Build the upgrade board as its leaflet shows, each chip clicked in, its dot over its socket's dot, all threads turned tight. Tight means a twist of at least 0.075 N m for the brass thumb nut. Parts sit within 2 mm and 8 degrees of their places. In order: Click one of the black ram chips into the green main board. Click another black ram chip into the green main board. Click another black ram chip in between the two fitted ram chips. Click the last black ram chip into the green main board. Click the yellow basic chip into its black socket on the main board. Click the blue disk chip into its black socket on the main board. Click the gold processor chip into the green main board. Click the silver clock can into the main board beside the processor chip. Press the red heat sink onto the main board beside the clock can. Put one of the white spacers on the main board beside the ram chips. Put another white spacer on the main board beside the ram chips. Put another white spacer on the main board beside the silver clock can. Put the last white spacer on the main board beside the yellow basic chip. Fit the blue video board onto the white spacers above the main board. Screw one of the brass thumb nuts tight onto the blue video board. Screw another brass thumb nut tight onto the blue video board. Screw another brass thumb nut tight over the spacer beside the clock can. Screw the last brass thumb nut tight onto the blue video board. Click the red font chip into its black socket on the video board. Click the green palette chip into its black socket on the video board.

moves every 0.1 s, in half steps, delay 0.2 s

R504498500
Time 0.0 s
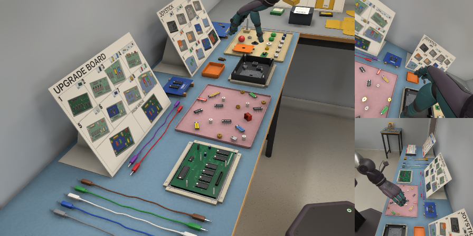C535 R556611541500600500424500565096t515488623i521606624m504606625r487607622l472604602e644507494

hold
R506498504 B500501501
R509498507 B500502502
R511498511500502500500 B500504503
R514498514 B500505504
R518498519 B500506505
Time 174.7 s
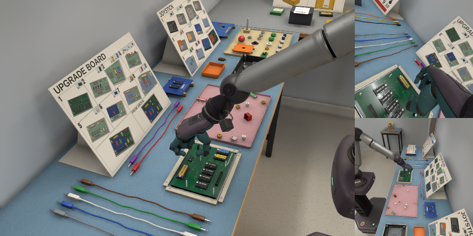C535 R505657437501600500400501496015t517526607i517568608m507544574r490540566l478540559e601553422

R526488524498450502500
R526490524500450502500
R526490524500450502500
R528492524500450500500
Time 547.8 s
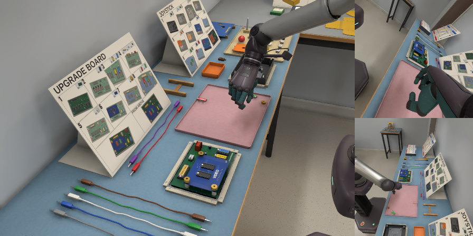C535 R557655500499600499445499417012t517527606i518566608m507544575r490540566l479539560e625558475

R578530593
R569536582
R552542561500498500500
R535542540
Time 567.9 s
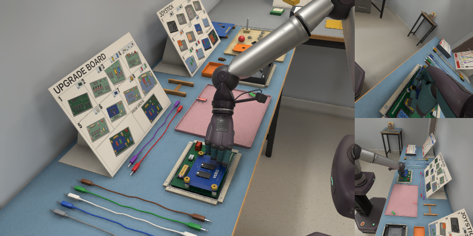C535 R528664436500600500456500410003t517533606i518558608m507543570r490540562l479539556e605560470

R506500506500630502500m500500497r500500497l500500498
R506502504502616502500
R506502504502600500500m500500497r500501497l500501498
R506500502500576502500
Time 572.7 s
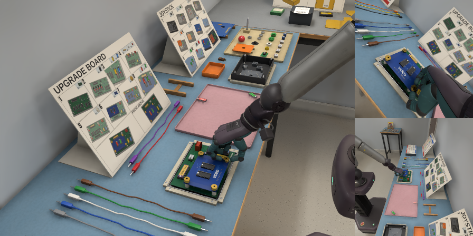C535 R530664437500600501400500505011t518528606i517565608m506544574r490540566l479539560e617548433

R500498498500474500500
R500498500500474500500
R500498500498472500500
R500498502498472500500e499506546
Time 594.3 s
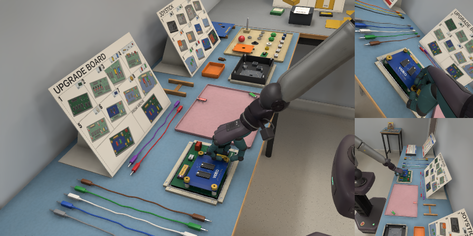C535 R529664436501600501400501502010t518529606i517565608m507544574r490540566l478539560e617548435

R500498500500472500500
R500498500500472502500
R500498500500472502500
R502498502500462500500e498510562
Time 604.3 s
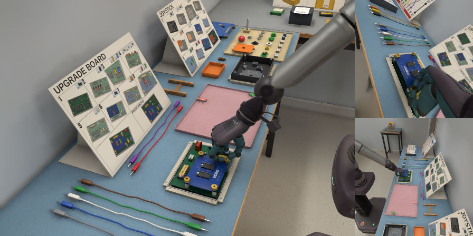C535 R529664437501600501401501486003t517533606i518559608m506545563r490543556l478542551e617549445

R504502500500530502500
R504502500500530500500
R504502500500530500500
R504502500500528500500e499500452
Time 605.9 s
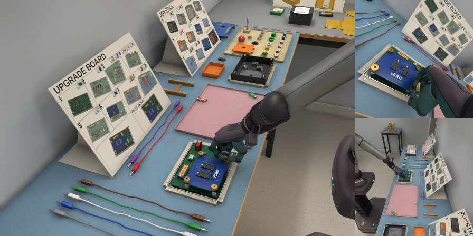C535 R530664437501600501415500553003t517534606i518559608m506545562r490543556l478542551e617551410

R502500498500634502500
R502500498500640502500t501503498i501495497
R502502496500626502500t500501499i500499499
R502502496500596502500t500499500i500502500
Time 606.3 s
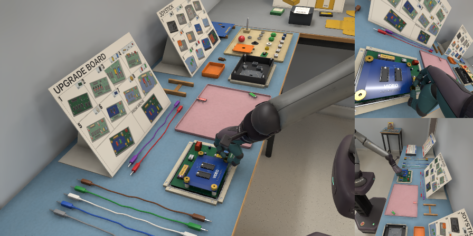C535 R530663436501600501463500593003t517533606i518558608m506545562r490543556l478542551e611558393

R502502498498538502500t500496500i499504500
R502502502498478502500t500494502i499505500
R502500504498420500500t500495500
R502498506500384500500t500499500i499503500m500499503r500498502l500499502
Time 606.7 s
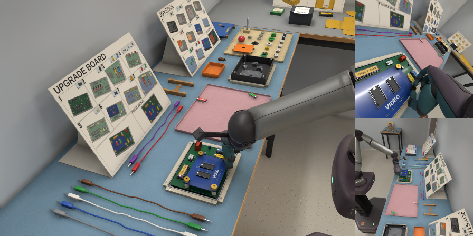C535 R530664436500600501495500600009t517530606i518562608m506545562r490543556l478542551e605563387

R500498502500364500500m500499506r500499504l500499503
R500500500498364500500i500501500m500500507r500497505l501498506
R500500498498392502500m500500506r500499506l501499504
R502498500498424502500m500500506
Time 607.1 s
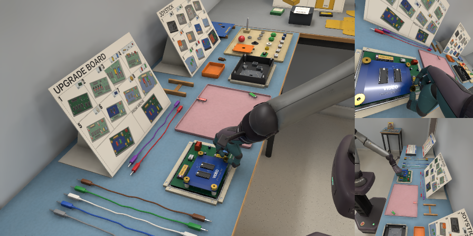C535 R530664437501600500427501568011t517529606i517565608m506544569r490541560l478540555e614554401

R502498500500448502500r500500504l500500502
R500498500500460502500
R500500502500464500500r500500502l500500502
R500498502498464500500m500500501r500500502e503492552
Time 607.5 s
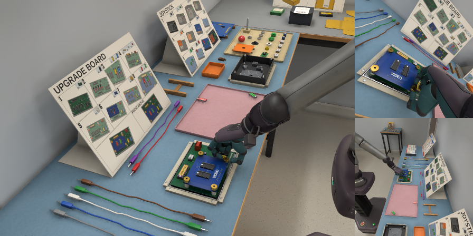C535 R530664436501600501410500544011t517529606i517565608m506544573r490540564l478540557e616549414

R502498502498464500500
R502498502498464502500l500500501
R502498502500466502500
R500498502500470500500
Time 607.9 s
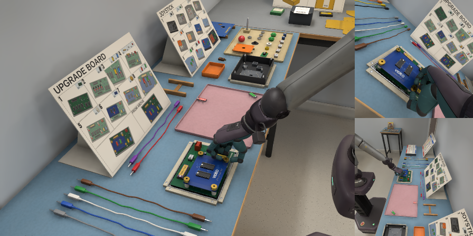C535 R530664436501600500403501526011t517529606i517565608m506544574r490540566l478540559e617548423

R502498502500472500500l501499501
R500498500500472500500
R502498500500472500500
R500498500500472500500
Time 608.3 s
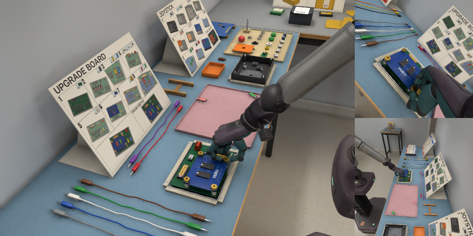C535 R529664437501600501400501507011t517529606i517565608m506544574r490540566l479539560e617548432

R502498500498474500500e501502552
R500498500498474502500
R500496500498472502500
R500498500500472500500e499506548
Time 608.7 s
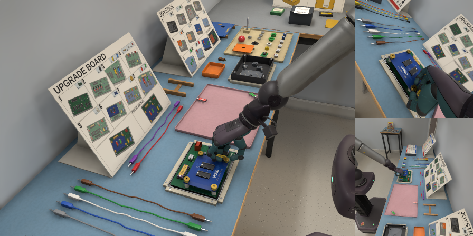C535 R529664436501600500400501495011t517529606i517565608m506544574r490540566l479539560e617548441

R500498502500466500500e499510552
R500500500500446500500
R500498500498424500500
R500496500498402500500t501505500i501494499e482544627
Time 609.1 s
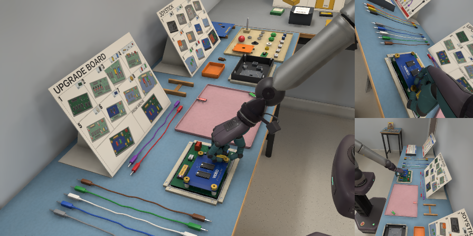C535 R529664436501600501404501471011t517529606i517565608m506544574r490540566l479539560e617550450

R500496500498382502500
R500496498498368502500
R500498500498358502500t500499500i500495500
R500500500498362500500t499497500
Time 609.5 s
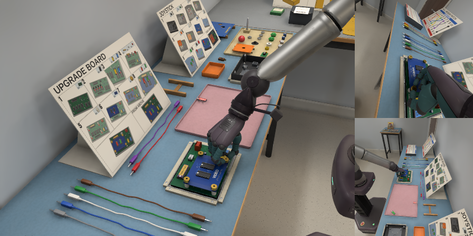C535 R529664436500600501434501425005t518532607i518560608m506544574r490540566l479539560e613558470

R500502502500380500500t499498499i499500500
R502502502500418498500t500502499i500499499m500500499r500500499l500500499
R504502502502476498500t501505498i501496497m500500497r500500497l500500497
R504500502500536498500t501507497i502493496
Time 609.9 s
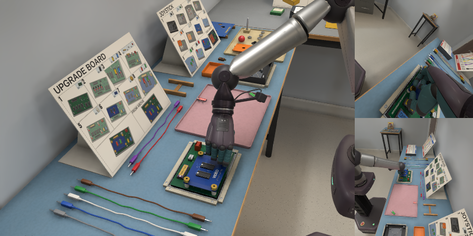C535 R528664436500600500497500400006t517531606i518559608m506544574r490540566l479539560e601570483

R504500502502590500500i501494497m500500497r500500497l501500497
R504500504500624500500t500506498i501493497m500500497r500500497l501501497
R506500504500640500500m500500497
R506500504500642500500m500500497r500500497l500500498
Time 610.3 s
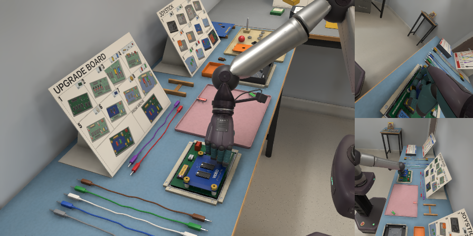C535 R528664436500600501465501406003t518533605i518559608m506544570r490540563l479539556e607564478

R506502504500630502500t501505498i501492496m500500497r500500497l500500498
R506502504502616502500m500500497l500500498
R506502504502598502500m500500497r500501497l500501498
R506502504500574502500
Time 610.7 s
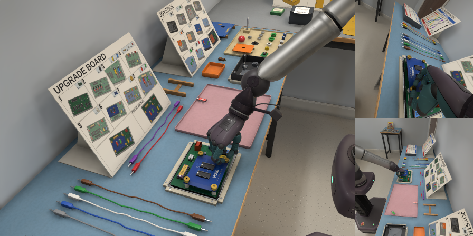C535 R529664436501600500409501460003t517534606i518559608m506544566r491540559l479540553e616553460

R506502502500552502500m500501497r499501498l500501499
R506502502500538502500
R506502502500532500500
R506502502500530500500r500501499l500501499
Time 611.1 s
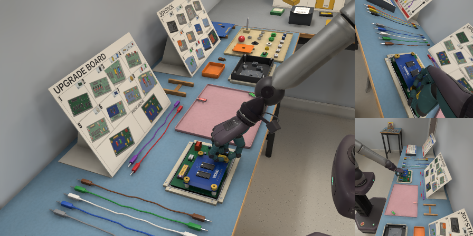C535 R529664436500600500401500488003t517534606i518559608m506545563r490541557l479541552e617549444

R506502502500530500500
R506502502500528500500
R506502502500528500500r500502499e499498450
R506502502500528500500
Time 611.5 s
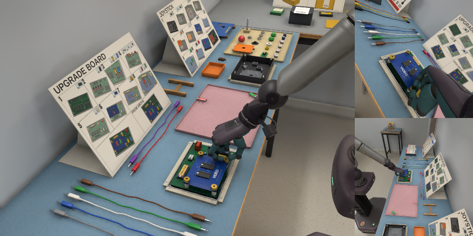C535 R529664436501600500400501502003t518534606i518559608m506545563r490542556l478542551e617548436

R506502502500530502500
R506502500500530502500e499502444
R506502500500534502500
R504502502500536500500e498506440
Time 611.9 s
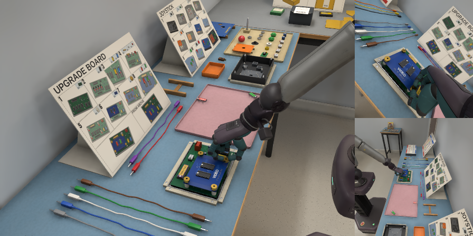C535 R529664436500600500402500519003t518534606i518559608m506545563r490543556l478542551e617548427

R504502502500538500500
R504502502500540500500e498510442
R504502502500540502500
R504502500500540502500
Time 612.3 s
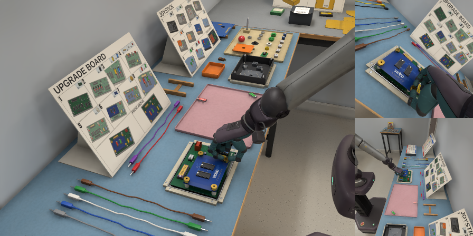C535 R529664436501600500408501538003t518534606i518559608m506545563r490543556l478542551e617549418

R504500500500540502500
R504502500500562502500
R506500500500596502500e478536399
R506500500500626502500
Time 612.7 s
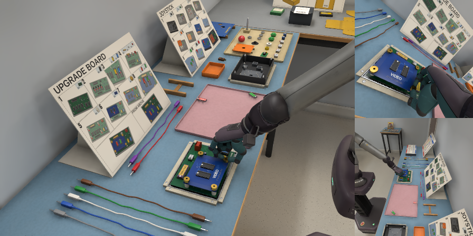C535 R530664436501600501421500561003t518534606i518559608m506545563r490543556l478542551e616551409

R506500500500640502500i501493496
R504500498500632502500t500502499i500497498
R504502498500612502500t500499500i500501500
R504502498500560500500t500497500i500503500
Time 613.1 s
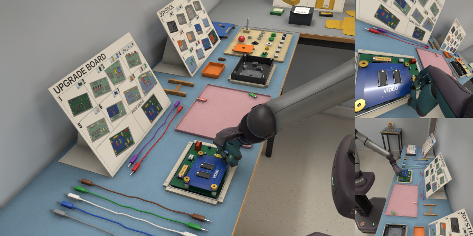C535 R530663436500600501482499598004t518533606i518559608m506545563r490543556l478542551e609560391

R502502500498502500500t500495501i499505500
R502500502498442500500
R502498504498396500500t500498500i499504500m500500502r500499501l500499501
R500498504500370500500i500502500m500499506r500499502
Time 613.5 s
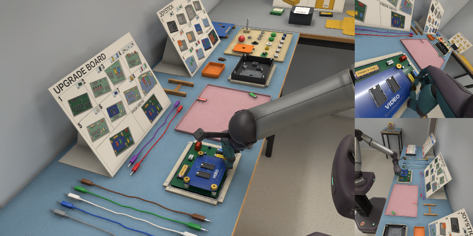C535 R530664436501600500482500598011t518529607i518564608m506545563r490543556l478542551e606562389

R500500502500358500500m500498507r500498506l501498505
R500500500500378502500m500499508r500499504l500499504
R502498498498410502500m500500506r500498507l501499506
R502498498498440502500
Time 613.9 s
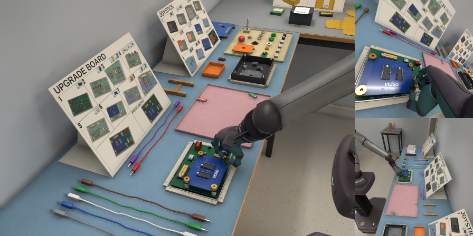C535 R530664437501600501421500562010t518529606i518565608m506543571r490541561l478540555e615552405

R500498500498456502500r500499505l501499503
R500498502500462500500m500500501r500500502
R500498502500464500500l500500501
R502498502500464500500l500500501
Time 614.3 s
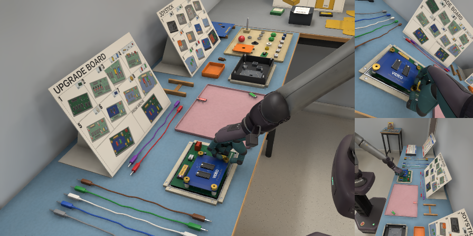C535 R530664436501600501408500539011t518529606i518565608m506544574r490540566l479539559e616549416

R502498502498464500500
R502498502498466502500
R500498502500468502500
R502498502500472502500
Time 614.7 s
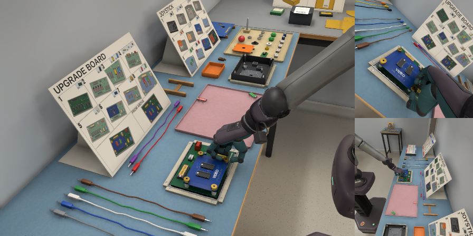C535 R530664436501600500402501520011t518529606i518565608m506543574r490540566l479539560e617548426

R502498500500472500500e501500548
R502498500500474500500
R500498500500472500500
R500498500500472500500
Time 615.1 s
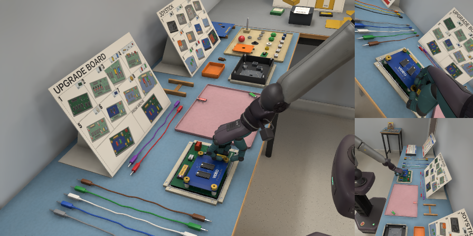C535 R530664436500600501400500507011t518529606i518565608m506543574r490540566l479539560e617547434

R500498502498472500500
R500498502498472500500e501506552
R500498500498472500500
R500498500500470500500
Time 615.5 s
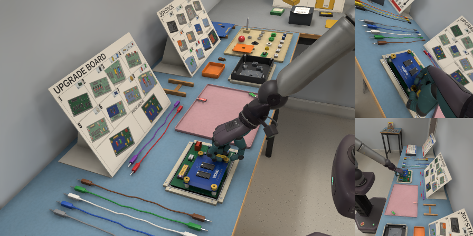C535 R529664437501600501400501492011t518529606i518565608m506543574r490540566l479539560e617548443

R500498498500454500500
R502500500500432500500
R500498500498412502500t500504501i501495500e488540627
R500496500498392502500t500505501
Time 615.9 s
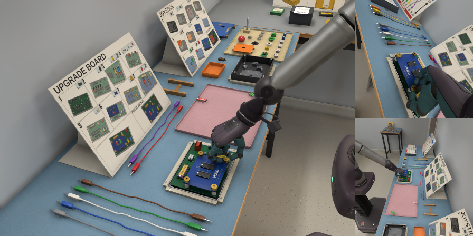C535 R529664436501600501405502469011t518529606i518565608m506543574r490540566l479539560e617550453

R498494498498374502500t500504500i501495500
R500496500498362500500t500503500i500495500
R500498500498358500500t500497499i500495500
R502502502498372500500i500495500
